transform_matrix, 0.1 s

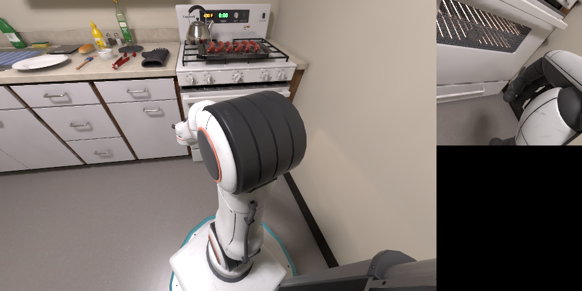R 474 -255 655, 10 -18 -98, 19 -96 19, 64, tips 21 23 177, 30 109 178, 6 109 178, -18 111 173, -39 113 155. Base. Head -40 46. Camera 2 104 1253, 53 -45 -72, -64 -77 0
matrix: 0.976 0.192 0.101 0.474 0.208 -0.962 -0.176 -0.255 0.063 0.193 -0.979 0.655; gripper: 0.064; thumb: 0.021 0.023 0.177; index: 0.030 0.109 0.178; middle: 0.006 0.109 0.178; ring: -0.018 0.111 0.173; little: -0.039 0.113 0.155
base: 0.000 0.000 0.000
head: -0.698 0.799

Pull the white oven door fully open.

matrix: 0.963 0.235 0.128 0.482 0.257 -0.946 -0.199 -0.308 0.075 0.225 -0.972 0.668; gripper: 0.065; thumb: 0.022 0.024 0.177
base: 0.000 0.000 -0.001
